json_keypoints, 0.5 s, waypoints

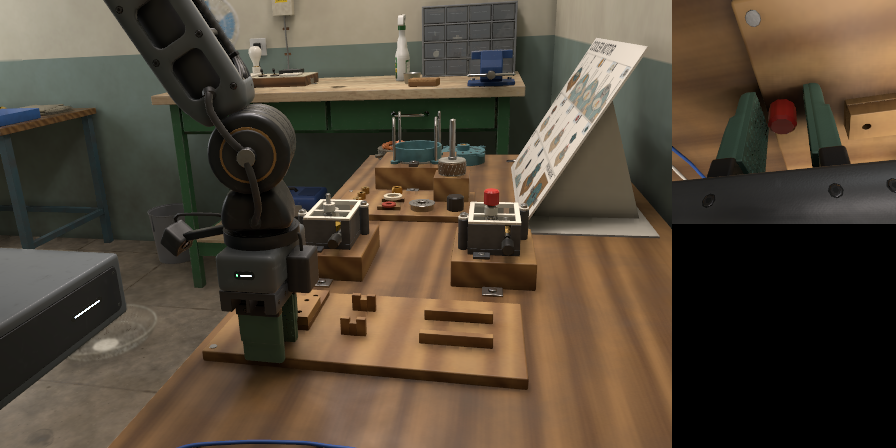R 416 87 25, 0 0 -100, -1 100 0, 30. Base. Camera 621 -396 308, -25 92 -31, 97 25 -5
{"arm": {"points": [416.6, 86.8, 144.9, 416.3, 61.8, 24.9, 415.9, 111.5, 24.9]}, "base": [0.0, 0.0, 0.000]}

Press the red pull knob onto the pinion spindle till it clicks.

{"arm": {"points": [415.6, 87.3, 145.2, 416.5, 76.4, 25.3, 416.2, 98.2, 25.2]}, "base": [-0.1, 0.0, 0.000]}
